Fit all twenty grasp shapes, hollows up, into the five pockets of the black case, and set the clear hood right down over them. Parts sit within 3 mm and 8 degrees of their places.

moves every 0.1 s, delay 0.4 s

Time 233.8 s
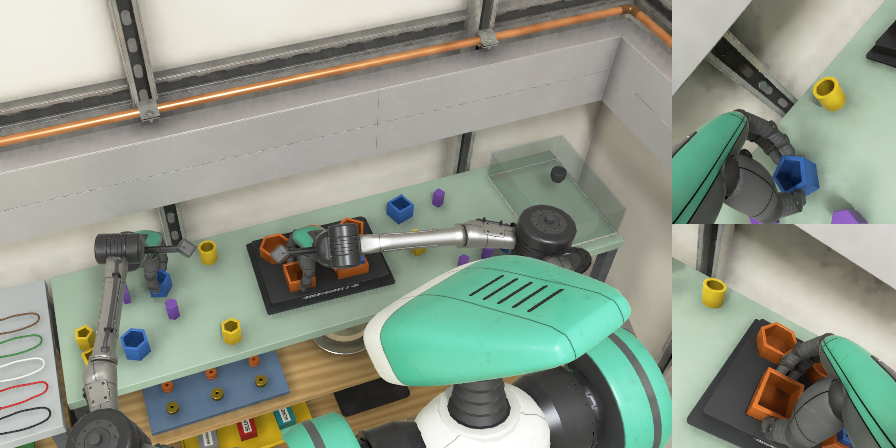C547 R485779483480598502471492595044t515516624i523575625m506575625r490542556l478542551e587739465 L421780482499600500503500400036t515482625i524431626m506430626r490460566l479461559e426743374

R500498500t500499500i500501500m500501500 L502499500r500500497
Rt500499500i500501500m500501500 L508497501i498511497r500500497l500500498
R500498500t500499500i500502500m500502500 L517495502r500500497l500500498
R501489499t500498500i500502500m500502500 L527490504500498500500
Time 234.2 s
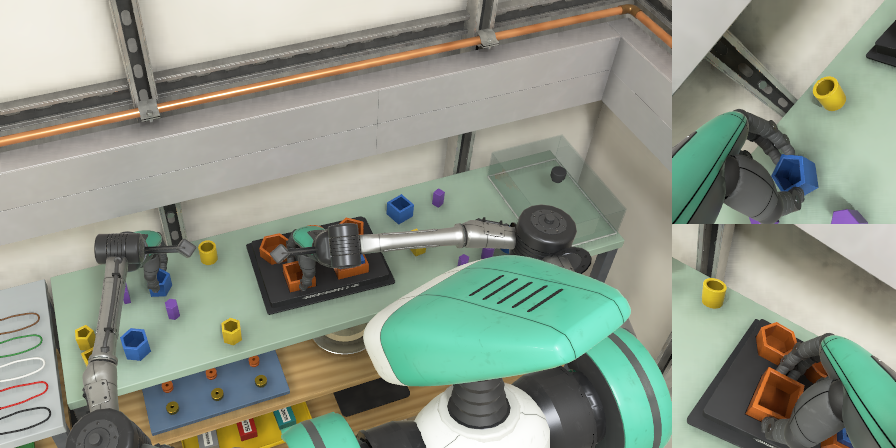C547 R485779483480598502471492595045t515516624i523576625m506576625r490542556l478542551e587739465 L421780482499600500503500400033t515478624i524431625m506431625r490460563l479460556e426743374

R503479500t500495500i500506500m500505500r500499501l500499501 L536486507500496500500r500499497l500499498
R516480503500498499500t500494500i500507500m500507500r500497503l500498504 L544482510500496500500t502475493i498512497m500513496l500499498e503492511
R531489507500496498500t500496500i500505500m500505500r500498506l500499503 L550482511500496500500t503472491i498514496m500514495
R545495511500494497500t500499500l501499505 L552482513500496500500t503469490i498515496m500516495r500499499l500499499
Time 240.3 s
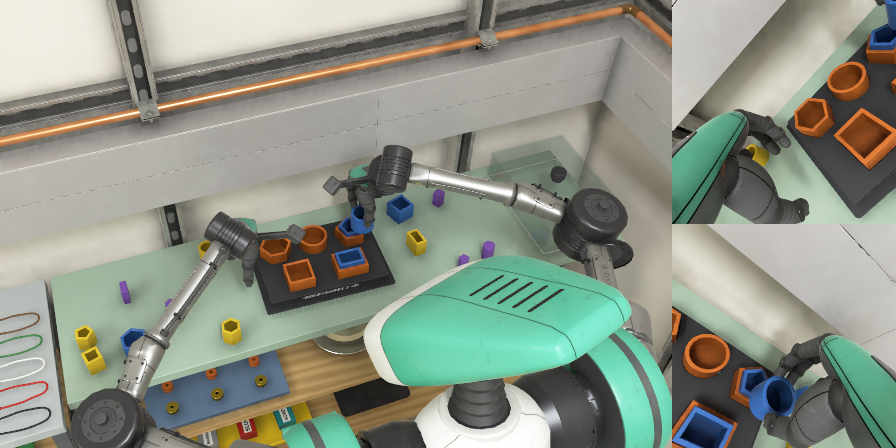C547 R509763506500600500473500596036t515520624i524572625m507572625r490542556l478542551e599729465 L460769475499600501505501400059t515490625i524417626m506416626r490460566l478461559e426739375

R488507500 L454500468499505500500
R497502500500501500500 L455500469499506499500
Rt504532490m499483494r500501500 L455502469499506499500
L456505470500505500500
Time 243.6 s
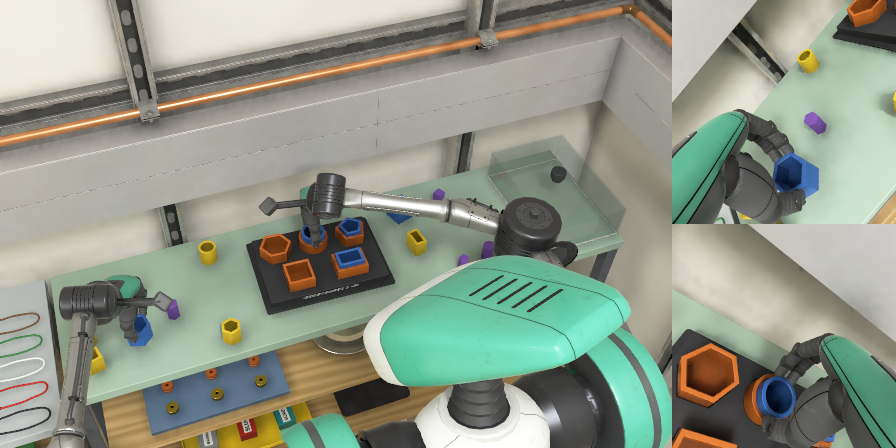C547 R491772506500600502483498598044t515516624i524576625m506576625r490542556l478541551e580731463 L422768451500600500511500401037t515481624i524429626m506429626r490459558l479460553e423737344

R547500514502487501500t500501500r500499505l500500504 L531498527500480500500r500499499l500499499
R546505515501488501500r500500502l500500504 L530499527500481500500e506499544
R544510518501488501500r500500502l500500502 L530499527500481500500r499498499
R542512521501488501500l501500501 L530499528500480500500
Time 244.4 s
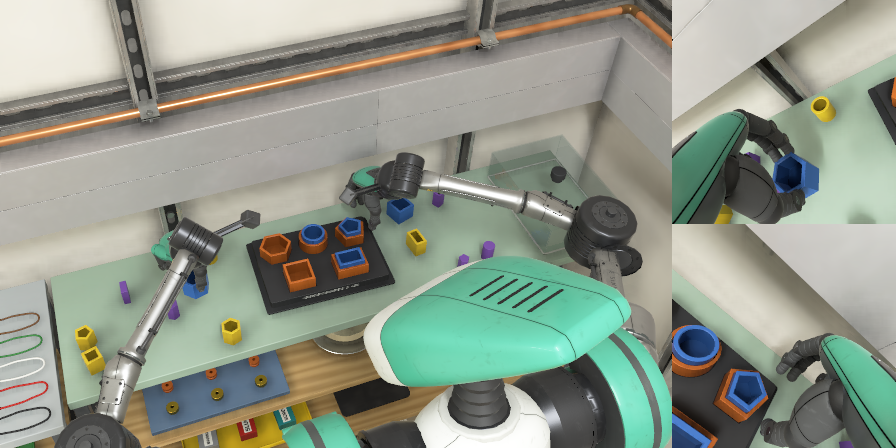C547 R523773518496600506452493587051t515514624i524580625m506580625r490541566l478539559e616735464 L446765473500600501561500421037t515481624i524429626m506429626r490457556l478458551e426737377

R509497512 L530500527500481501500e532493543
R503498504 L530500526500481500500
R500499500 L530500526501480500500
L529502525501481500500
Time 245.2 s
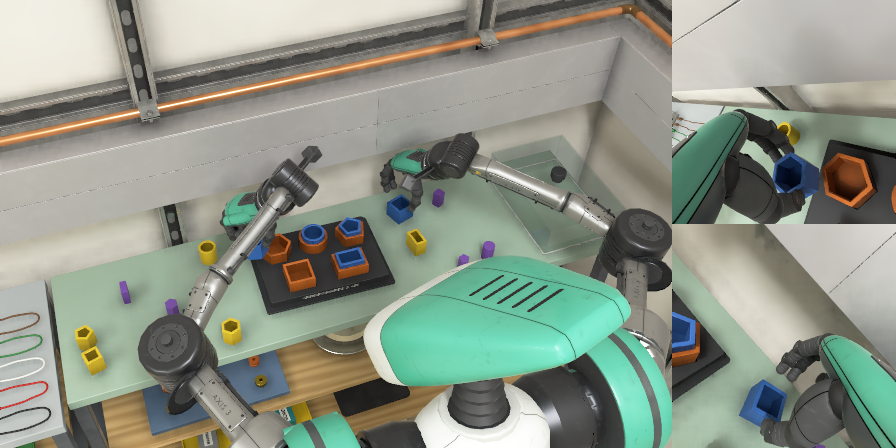C547 R535775530494599508440490579051t515514624i524580625m506580625r490541566l479539559e625738461 L468765494500600501592501462037t515481624i524429626m506429626r490457556l478458551e452735412

hold
hold
Rt500502500i500498500m501498500 L501503499499500501500
R500501499t500507499i500497500m500496499r500500499 L501507499498499501500
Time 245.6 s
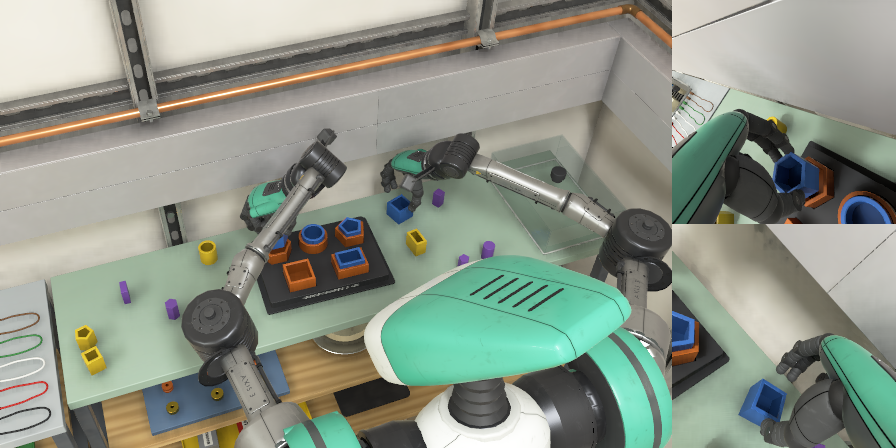C547 R536775530494599508440490579051t515514624i524580625m506580625r490541566l479539559e625738461 L474766499500600502597501475037t515481624i524429626m506429626r490457556l478458551e460734417

R500507499500499499500t500502500i500498500m500498500r500499500 L501509499
R500513500 L500509500
R500514500500500500500 L500511500
R500510500 L500513500
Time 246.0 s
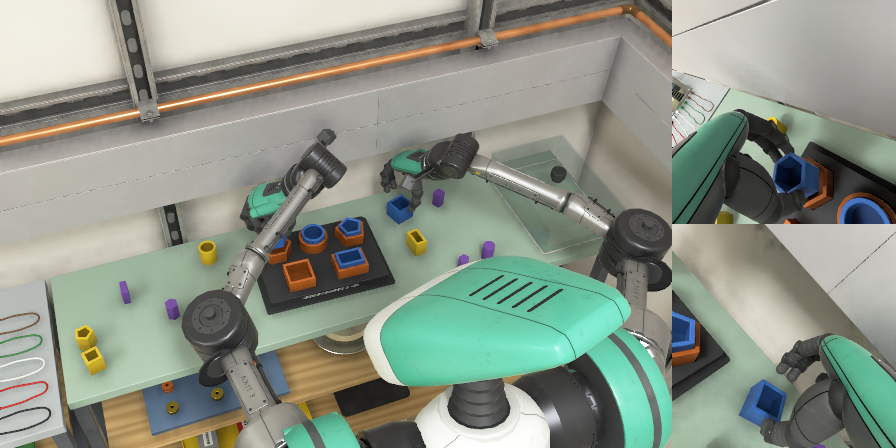C547 R535775530494599508440490579049t515514624i524579625m506579625r490541566l479539559e625738461 L474767499499600501597501475037t515481624i524429626m506429626r490457556l478458551e460735418

L500512499500500501500
L500509499
hold
R500500499 L500501500
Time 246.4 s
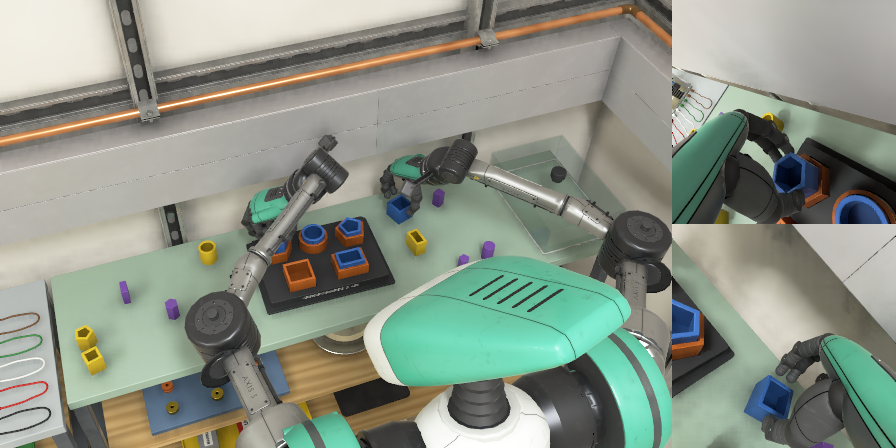C547 R535779529495600508440490579046t515516624i524577625m506578625r490540566l479539559e625740461 L474771499499600500597501475037t515481624i524429626m506429626r490457556l478458551e460737418

hold
hold
Rt500502500i500498500m500497500 Lt502474494i498513497m500513496
Rt500504500i500495500m500495500 Lt501491499i499504499m500505499
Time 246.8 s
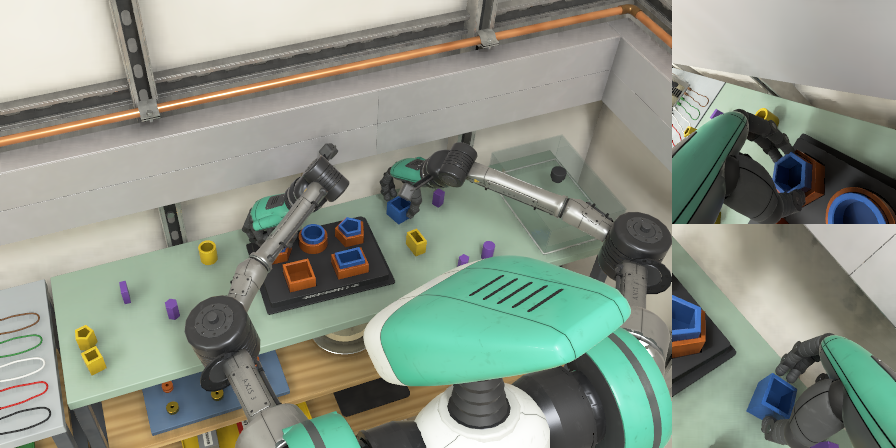C547 R535780529494600508440490579046t515516624i524577625m506578625r490540566l479539559e625740461 L474775499498600500597502475037t515481624i524429626m506429626r490457556l478458551e460739418

Rm500495500 Lt500501500i500499500m500499500
Rt500504500i500495500m500495500 Lt500501500
Rt500504500i500496500m500495500 Lt500501500i500498500m500498500
Rt500499500i500495500m500495500 Lt500501500i500498500m500498500
Rt500504499i500498500m500498499 Lt500504500i500494500m500494500r500501501l500501501
Rt501516497i499494499m500494498r500501498l500500498 Li500494500m500494500r500501502
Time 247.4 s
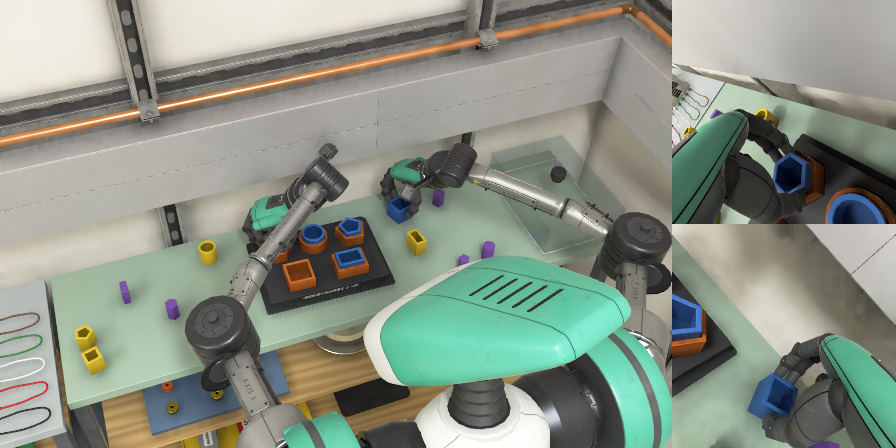C547 R535780529495600508440490579038t515519624i524573625m506573625r490540566l479539559e625740461 L474774499498600500597502475040t515483625i524428626m506428626r490457556l478458551e460739418

Rt502528493i499491498m500490496r500500497 Lt500502500r500502506l501502505
Rt502530491i498488496m500488495l501500497 Lr500501504l501501504
Rt502529491i498486496m500485495r500500497 L500499500t500499500r500502507l501502504
Ri498485496r500500497l501501497 L500492500l501501503e500493500
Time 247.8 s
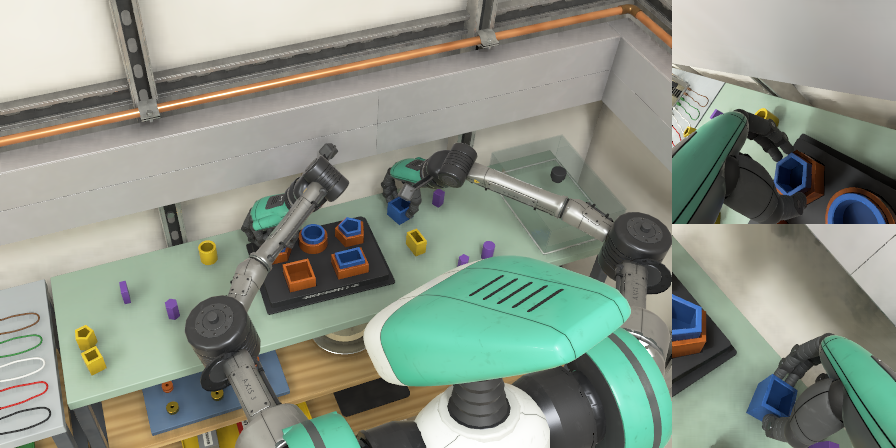C547 R535780529495600508440490579036t515519624i524570625m506570625r490540566l479539559e625740461 L474774499498600500597502475047t515486625i524424626m506424626r490457556l478459551e460739418

Rm499485495r500500497 L498485498r500501504
Rr500500497l500500498 L486484491r500500502
R500498499r500500497l500500498 L473490483500501499500l500500502
R497493494 L460495476
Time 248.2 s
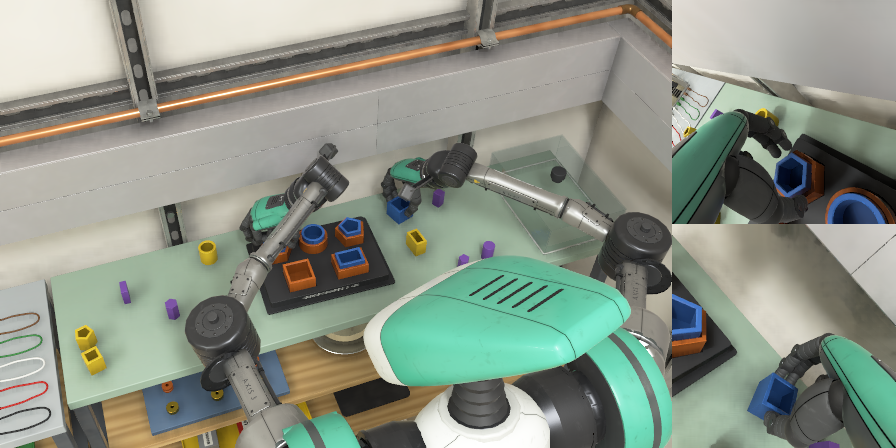C547 R535780529495600508440490579033t515522624i523570625m507570625r490540563l479539556e625740461 L474774499498600500597502475051t515486625i524421626m506421626r490460563l478461556e460738418

R494487488 L453498472500502500500e461501468
R489479480500503500500r500501498l500501498 L450499470500502500500e461500464
R486473474500506500500 L451498469
R479472467500507500500 L451500469499501500500
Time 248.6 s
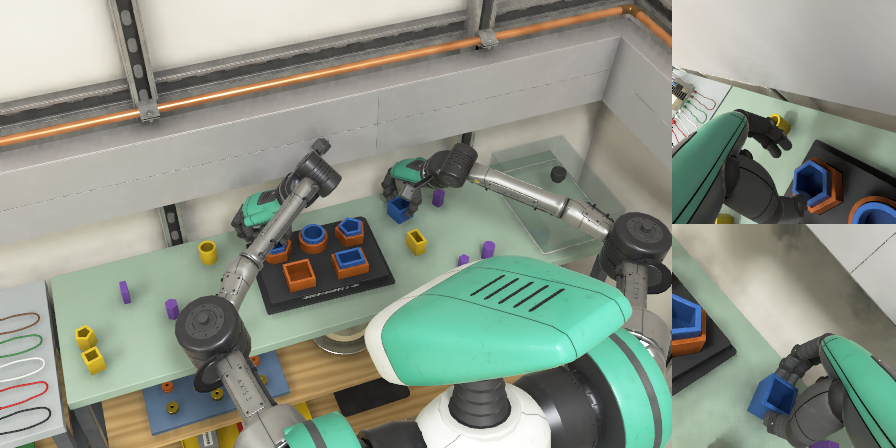C547 R535780529494600508440490579033t515522624i523570625m506570625r490540559l479540553e625739461 L467769495498600500597502474051t515486625i524421626m506421626r490460566l479462558e451737412

R473471463500508500500r499501499l500501499 L451499470500502500500
R467476460499508500500 L450500470
R464481460499508500500 L450500469500501499500e479498459
R461488461499507499500r500502499 L451499469500501500500
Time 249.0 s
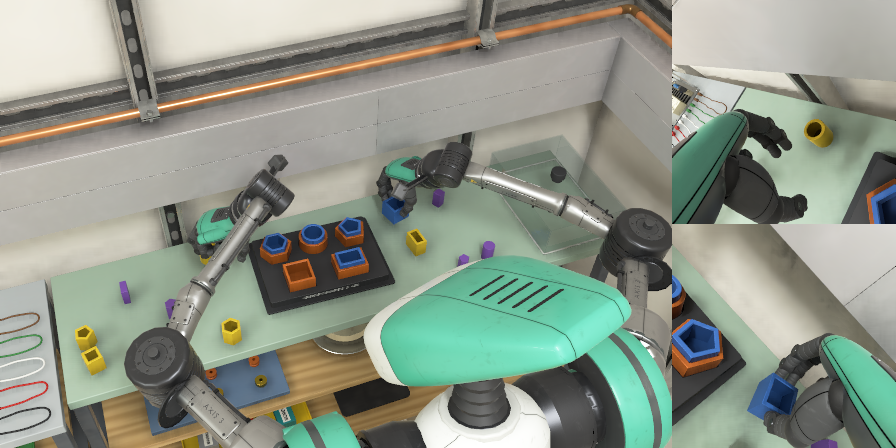C547 R531771521495599509444490582033t515522624i523570625m506570625r490540557l479541551e624736462 L447769483498600501596502473051t515486625i524421626m506421626r490460566l479462559e436737397

R459493462500507499500 L451499469500502500500
R457498463500508500500 L451500469
R456502465500508500500 L450501470500501500500
R454507468500508500500 L451503470500501500500
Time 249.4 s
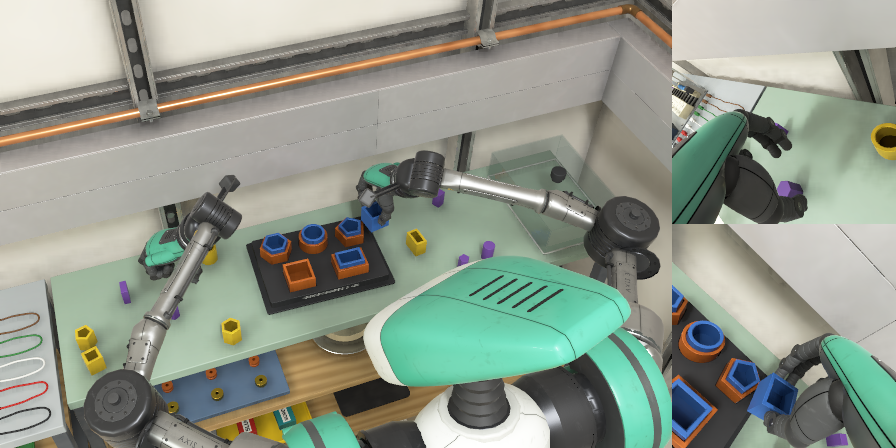C547 R517762505495600509454490588033t515522624i523570625m506570625r490541556l478542551e613731464 L427769471499600500595501470051t515486625i524421626m506421626r490460566l479462559e427737380

R455511472500507500500 L453505471500502500500
R462511480500506500500 L463509476
R472509488500504500500 L475512484
R485505495 L489509492
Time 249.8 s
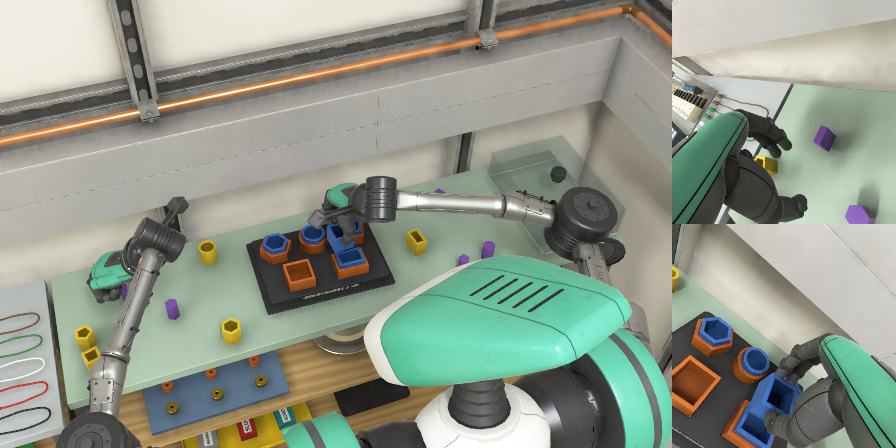C547 R499762490496600509463490593033t515522624i523570625m506570625r490543556l478542550e593728465 L407769459499600501595501468051t515486625i524421626m506421626r490460566l479462559e423738365

hold
hold
hold
L500500500
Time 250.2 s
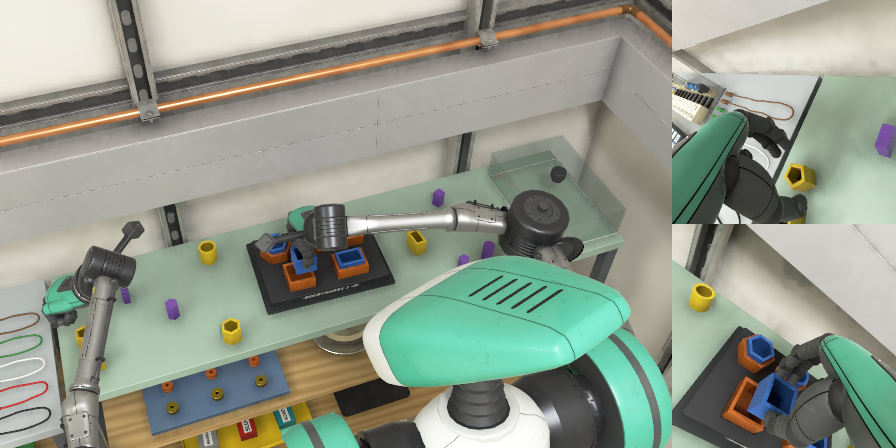C547 R485766483497600509471491595033t515522624i523570625m506570625r490543556l478542550e579729462 L393774451500600500594500467051t515486625i524421626m506421626r490460566l479462559e423739357

hold
R500501500 L500502500t500495500i500505500m501506500
R500505500 L501504500500501500500
R500508500499500499500 L500506500t500495500i500505500m500506500
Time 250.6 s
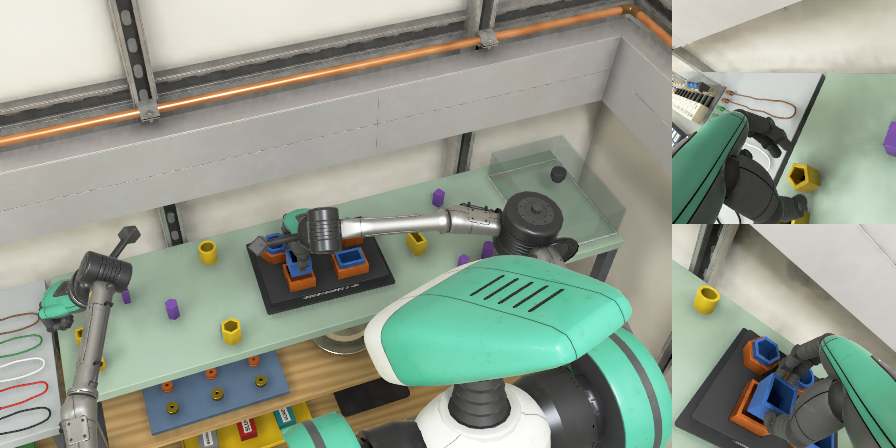C547 R485767483497600509471491595033t515522624i523570625m506570625r490543556l478542550e579729462 L393774450499600500594501467051t515486625i524421626m506421626r490460566l479462559e423738357

R500509500 L500506500500501500500t500495500i500506500m500506500
R500509500 L500506500t500495500i500506500m500506500
R500510500 L500506499t500495500i500506500m500506500
R501510499 L500507499t500495500i500506500m500506500e500499497
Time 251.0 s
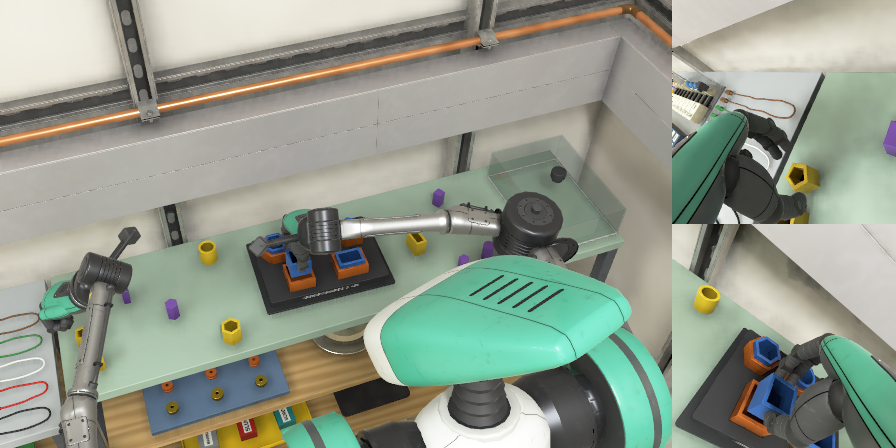C547 R485768483497600509470491595033t515522624i523570625m506570625r490543556l478542550e579730463 L393775451499600500594501466042t515482625i524425626m507426626r490460566l479462559e423739356

R501509499 L500507500t500495500i500506500m500506500e500499498
R500506500 L500505500t500495500i500506500m500507500e500499499
Lt500499499i500506499m500502499
R500500500 Lt500493498i500503499m500504498
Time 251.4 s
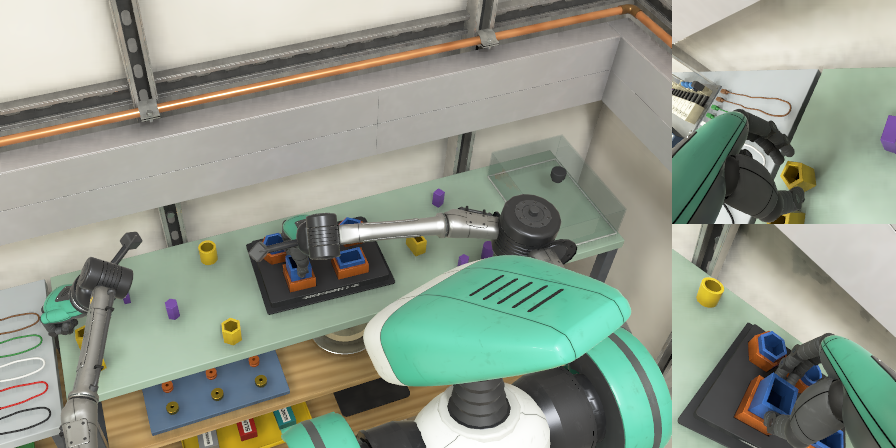C547 R484772483498600508470492595033t515522624i523570625m506570625r490543556l478542550e579731463 L393778451499600500594501465030t515477625i524431626m506433626r490460566l479462559e423739356

Lt501481495i499507498m499508496r500500498l500499498
Lt503471491i498511496m499512495r500500497l501499497
Lt503470489i498513495m499513494
Li497515495m500515494r500500497l501499497
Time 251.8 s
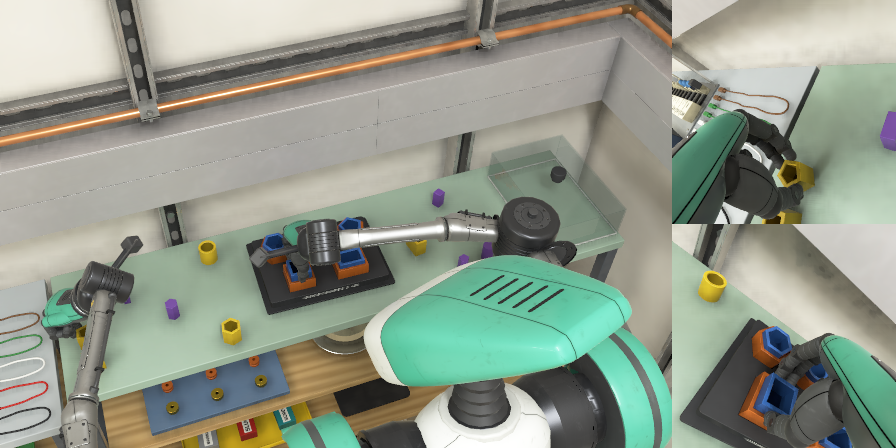C547 R484774483498600508470492595033t515522624i523570625m506570625r490543556l478542550e579732463 L393779451499600500594501465024t515476625i524437626m506437626r490460566l479462559e423739356

Lt503472490r500500497
Ll500500498
Rt501515497i500493499m500492498 Lm499515493r500500497l500500498
R500499500t500501500i500499500m500499500
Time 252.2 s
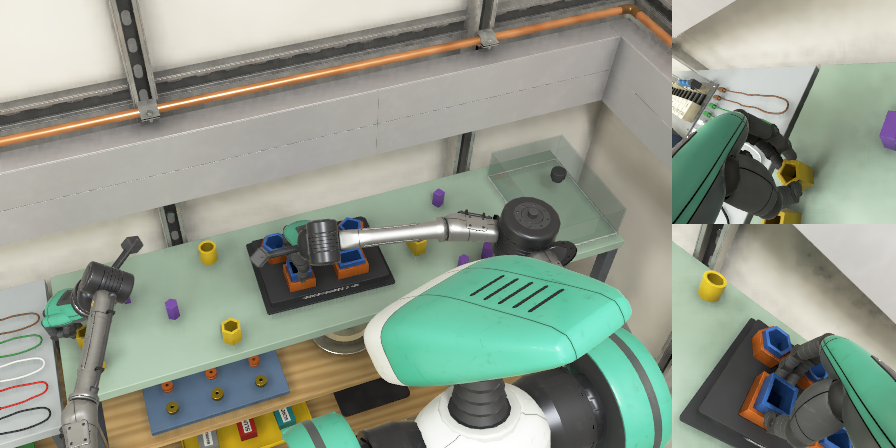C547 R485774483498600508470492595033t515522624i523570625m506570625r490543556l478542550e579732463 L393780451499600500594501465020t515472624i524437625m506437625r490460563l479461556e423739356

Rt500499500i500501500m500501500 L501496500r500499497l500499498
Rt500499500i499502500m500502500 L501488500
R500494499t500499500i500502500m500502500 L504478502500502500500
R500485499t500498500i500503500m500503500 L510469505500506500500r500499498l500499499
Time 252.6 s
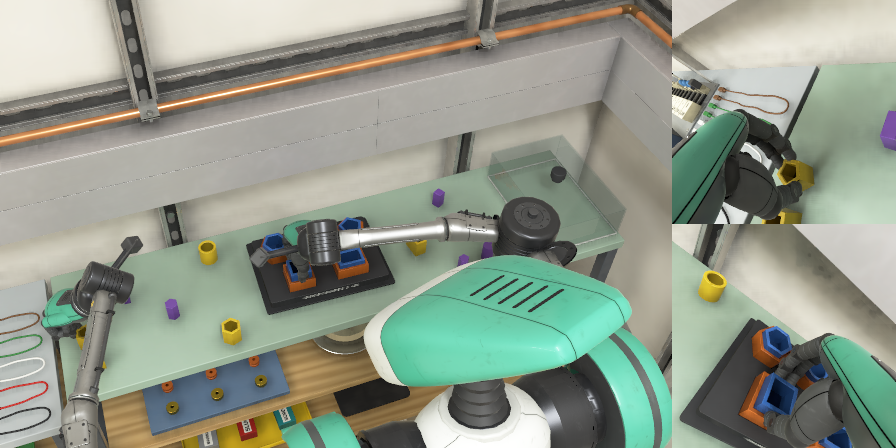C547 R485774483498600508470492595034t515521624i524571626m506571626r490543556l478542550e579732463 L393780451499600500594501465020t515472624i524437626m506437626r490460559l479460553e423739356

R504481501500496500500t500495500i500505500m500505500r500499504l500499503 L522466510500509500500
R510486504500488500500t500497500i500504500r500499503 L534470516500510500500
R517494507500483499500r500498507l501498506 L544479522500511500500r500498499
R522497509500481499500r500499504l500499503 L548487526500511500500e502496521
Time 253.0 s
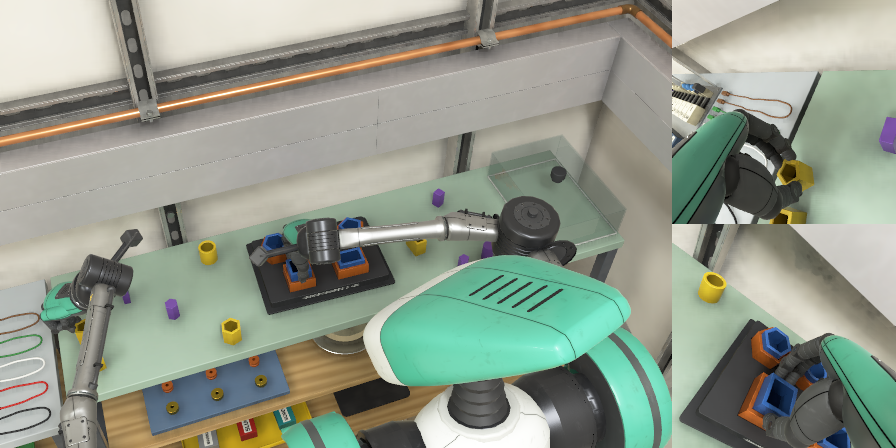C547 R484772483498600508470492595039t515519624i523573626m506573626r490543556l478542550e579731463 L395772451499600500593501462020t515472624i524437626m506438626r490459557l478459552e423738357

R524498509499480499500 L549493526500510500500e503496523
R524499510499480500500r500500502l500500502 L549497525500510500500e504498524
R524499510499481500500r500500502 L550500525500510499500e505500525
R524500510499481499500r500500502 L550500525500511499500
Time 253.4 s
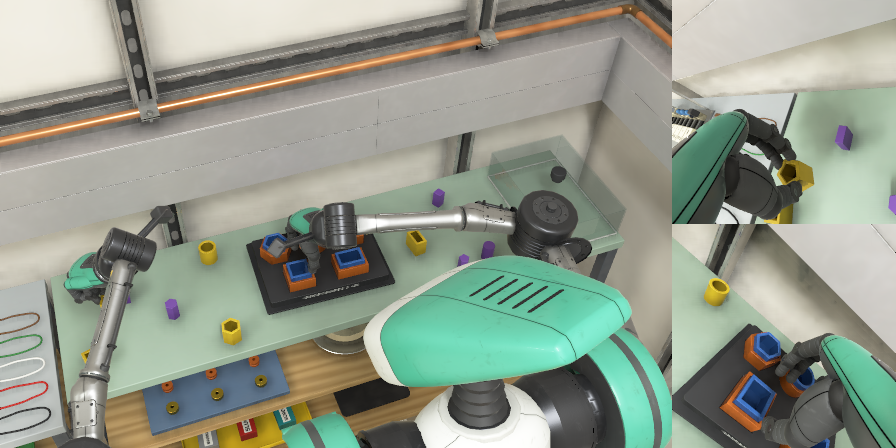C547 R490768485497600508452492587046t515516624i523577626m506578626r490541562l479540556e589730465 L411763459499600500586501449020t515472624i524437626m506438626r490457556l478458551e423736363

R524500510499481499500r500500502l500500502 L550499525500511500500
R524500510499480499500 L549499525500510500500
R524499509499480499500 L550500525500510500500
R524499510500481499500r500500501l501500501 L550500525500510499500e514498531
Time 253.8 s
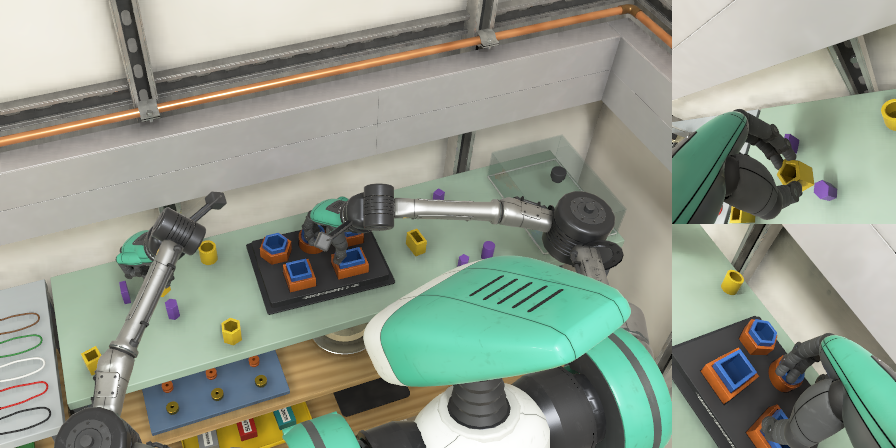C547 R500768489497600506430493571046t515516624i523577626m506578626r490541564l478540558e604733466 L431763469499600500578501437020t515472624i524437626m506438626r490457556l478458551e425736373

R524499510500481499500 L550500525501510499500e515497529
R520500507499483499500e518488495 L549499525501510500500
R513500505499489500500e513475495 L539500519500509500500
R506499503e506481497 L520500509
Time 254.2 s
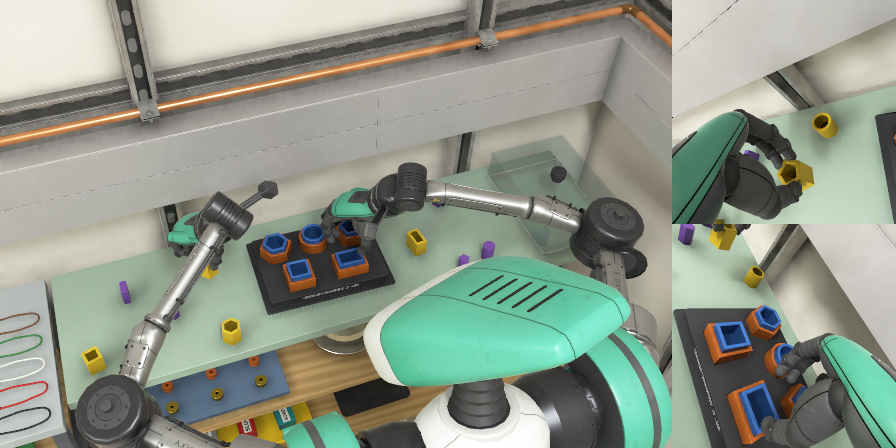C547 R510768493497600505413495549046t515516624i523577626m506578626r490541565l478539559e615735464 L451762479499600500568500426020t515472624i524437626m506438626r490457556l478458551e430736386

Re501493499 L504499502
hold
hold
R513495499500505500500
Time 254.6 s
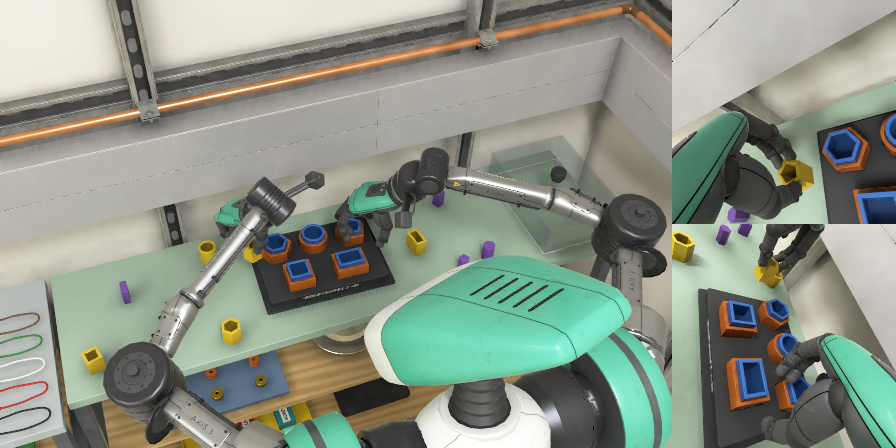C547 R516768496497600504406496534046t515516624i523577626m506578626r490541566l479539560e621729462 L467762487499600500559500419020t515472624i524437626m506438626r490457556l478458551e436735396

R528489498500510500500
R543484498500513500500 Lt502472490m500514494
R551482498499513499500
R555481498499513499500
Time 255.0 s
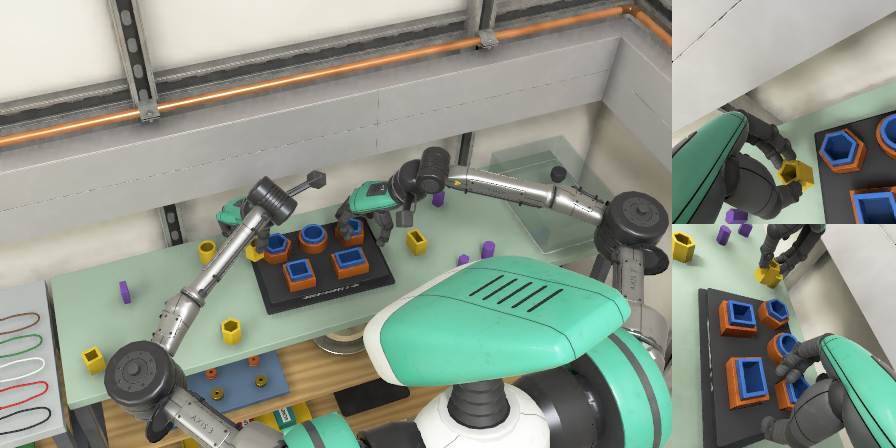C547 R517767496497600503407496536046t515516624i523577626m506578626r490541566l479539560e622729462 L466763487500600500559500419020t515472624i524437626m506438626r490457556l478458551e436735396

R555481498499513499500
R555482498499513499500
R556482497499513499500
R556483497499513499500
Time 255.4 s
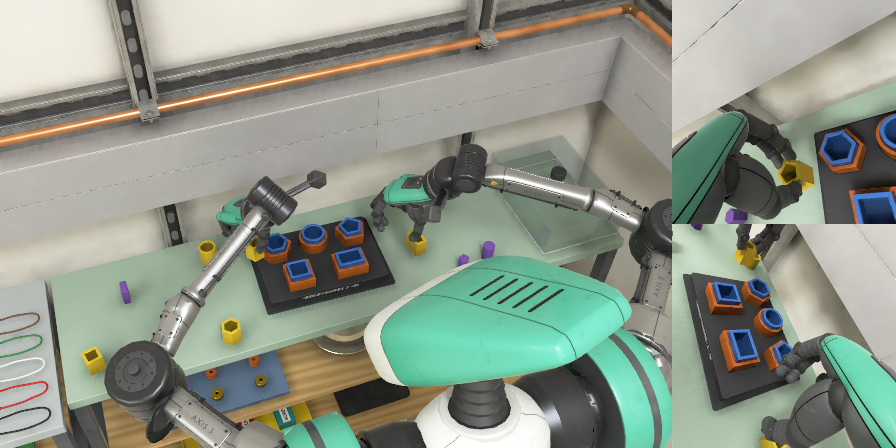C547 R536761495498600504415496552046t515516624i523577626m506578626r490541566l479539560e638727454 L466762487500600500559500419020t515472624i524437626m507437626r490457556l478458551e436735396

R556484497499513499500
R557485498499513499500
R557485498499514499500
R557486498499513499500
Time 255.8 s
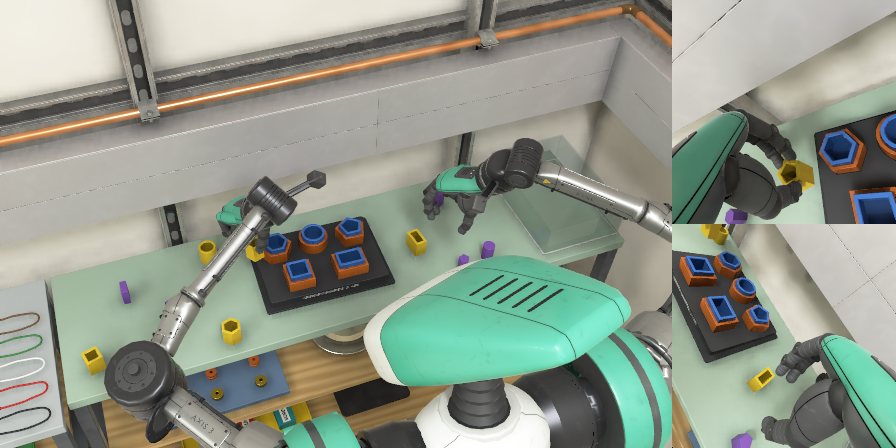C547 R559753494498600503426496567046t515516624i523577626m506578626r490541566l479539560e653728442 L466762487500600500559500419020t515472624i524437626m507437626r490457556l478458551e436735396

R557486498499513499500
R558487498499513499500
R557488498499513499500
R557489498499513499500e511510473
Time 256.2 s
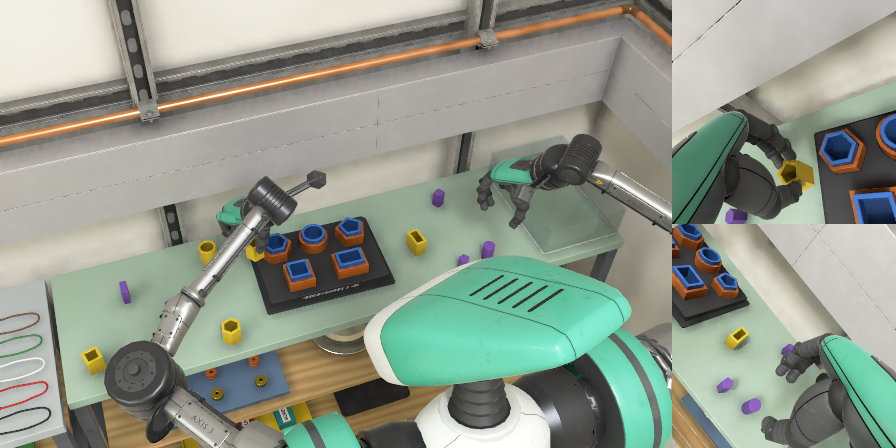C547 R582748493499600503440497580046t515516624i523577626m506578626r490541566l479539560e663731429 L466762487500600500559500419020t515472624i524437626m507437626r490457556l478458551e436735396

R555491498499513499500e509511477
R546493499499511500500e506509482
R533494499500508500500e503505489
R518497499
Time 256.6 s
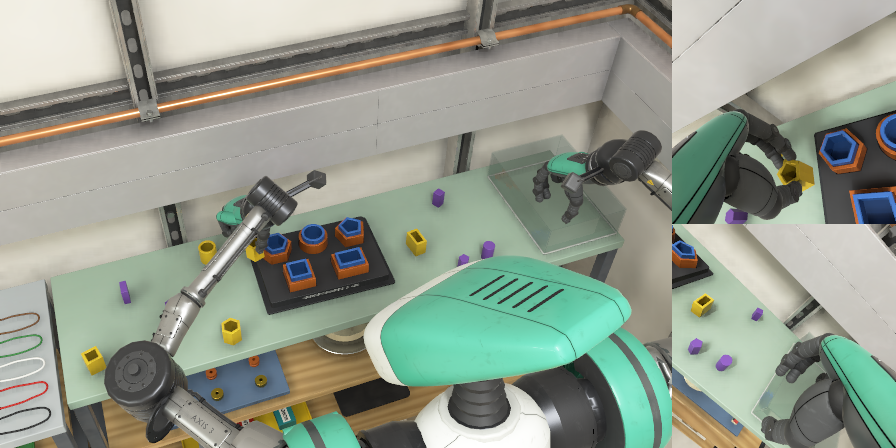C547 R605743492500600502456498590046t515516624i523577626m506578626r490541566l479539560e669735416 L466762487500600501559501419020t515472624i524437626m507437626r490457556l478458551e436735396

hold
hold
hold
hold
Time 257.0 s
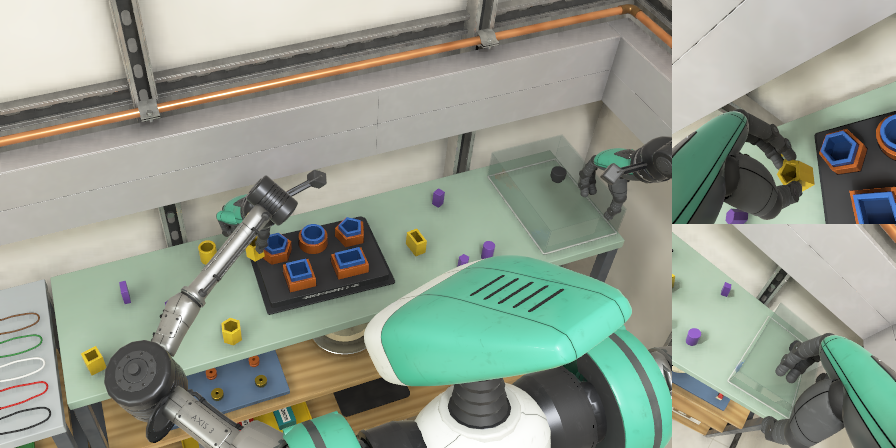C547 R620741491499600502467498594046t515516624i523577626m506578626r490541566l479539560e671738410 L466762487500600501559501419020t515472624i524437626m507437626r490457556l478458551e436735396

R498500499
R494500500499501503500
R488499500498501507500
R481499499498501511500
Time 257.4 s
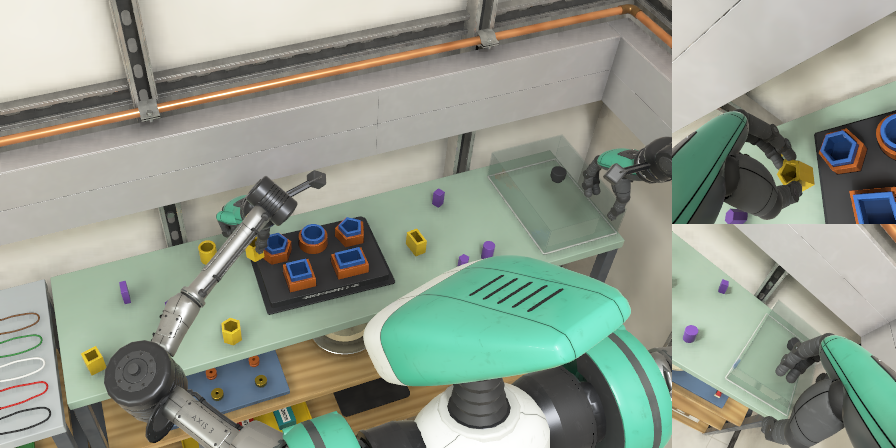C547 R620741491500600502467499594046t515516624i523577626m506578626r490541566l479539560e671738410 L466762487500600500559501419020t515472624i524437626m507437626r490457556l478458551e436735396

R474498498497502514500
R468497497495503518500
R462496496493504522500
R457494494490505525500
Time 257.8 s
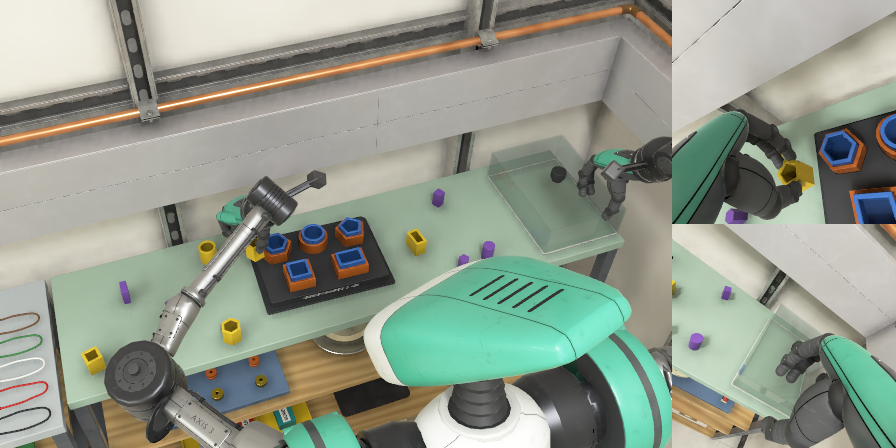C547 R615741491492600500468498595046t515516624i523577626m506578626r490541566l479539560e670738411 L466762487500600500559501419020t515472624i524437626m507437626r490457556l478458551e436735396

R454490492487506529500
R451486491483508532500
R450482489478509535500
R451478489473509537500
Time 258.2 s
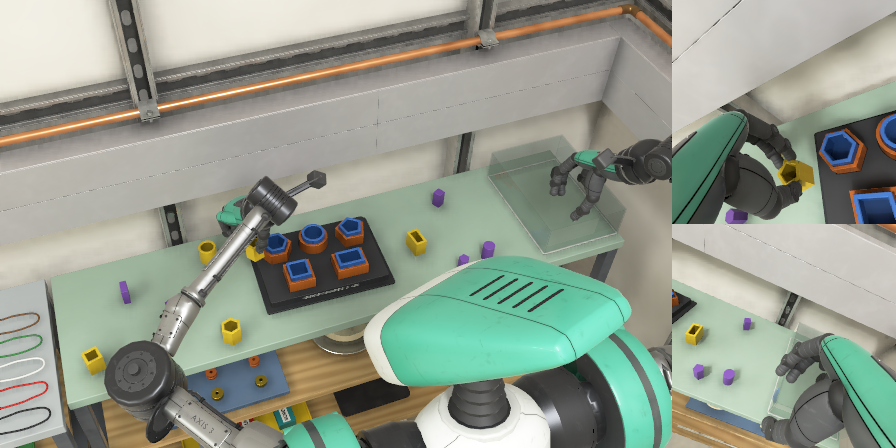C547 R599739489463593492474498596046t515516624i523577626m506578626r490541566l479539560e670737412 L466762487500600500559501419020t515472624i524437626m507437626r490457556l478458551e436735396

R453473490469510539500
R457469492463511540500
R463467496457512541500
R469467501452512541500
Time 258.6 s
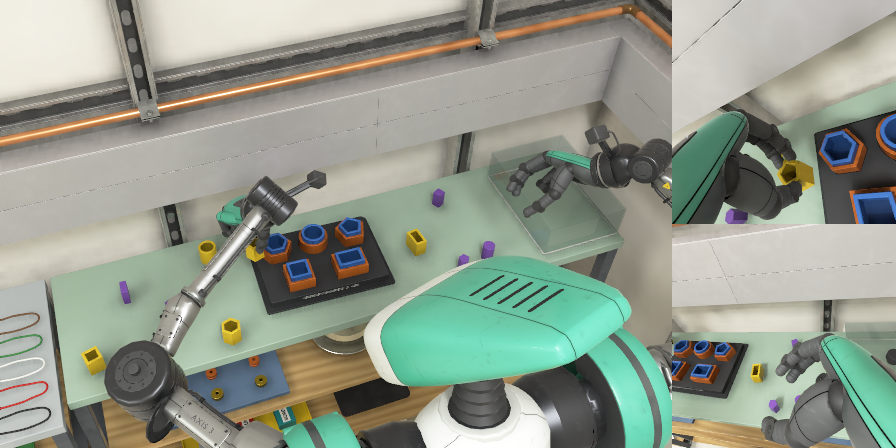C547 R577731485424560476482516597046t515516624i523577626m506578626r490541566l479539560e669736415 L466762487500600500559501419020t515472624i524437626m507437626r490457556l478458551e436735396

R476469508447512541500
R483474516442512541500
R490481523438511541500
R495491529435511541500
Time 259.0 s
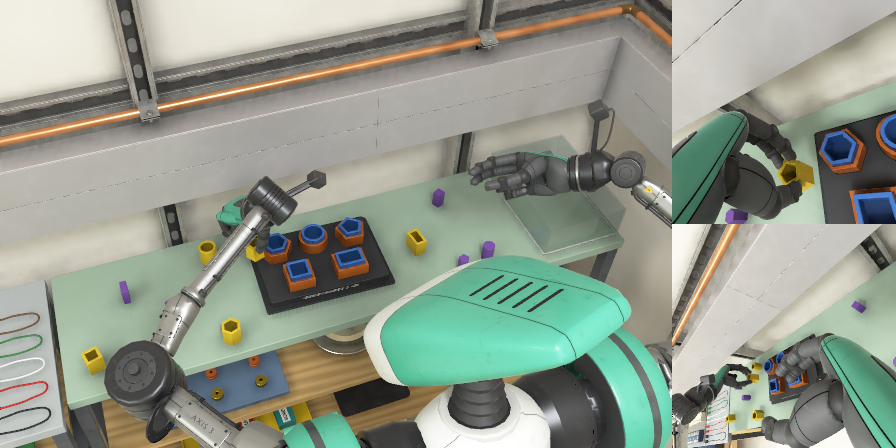C547 R560716483404494474475557579046t515516624i523577626m506578626r490541566l479539560e668735417 L466762487500600500559501419020t515472624i524437626m507437626r490457556l478458551e436735396

R500502534433511540500
R504512537431511541500
R508518538432512542500
R512521538434515543500
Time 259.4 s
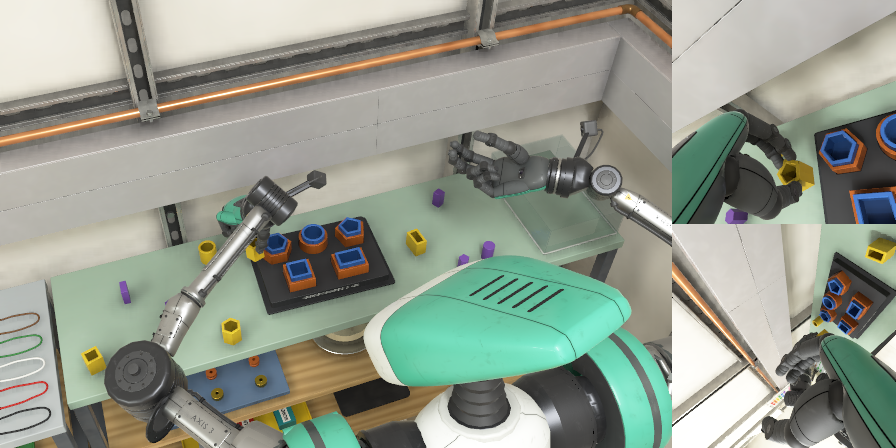C547 R556705493425438521442578523046t515516624i523577626m506578626r490541566l479539560e667735420 L466762487500600500559501419020t515472624i524437626m507437626r490457556l478458551e436735396

R514520534438517543500
R515519527443519541500
R513520519448520537500
R510524510451520534500
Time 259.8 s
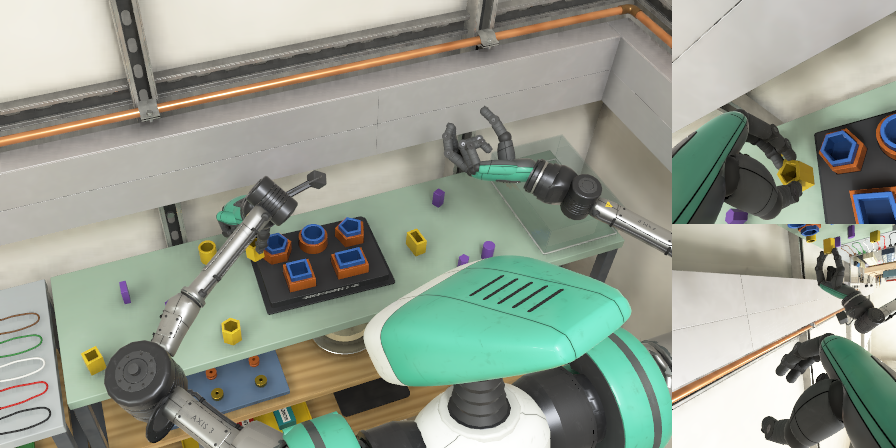C547 R561713511470459586406529480046t515516624i523577626m506578626r490541566l479539560e665735425 L466762487500600500559501419020t515472624i524437626m507437626r490457556l478458551e436735396

R508527502454520531500e489502514
R505529494456520528500
R503529487459520524500
R501527480462520520500
